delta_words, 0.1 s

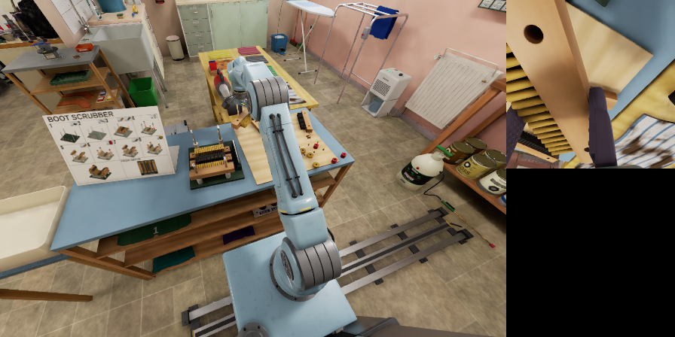R -55 498 734, 0 100 1, -87 0 49, 59. Base. Head -19 52. Camera 665, 0 78 62, 100 0 0

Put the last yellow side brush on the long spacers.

R left 48 up 19 near 17 cw 13 close 10 B500500500
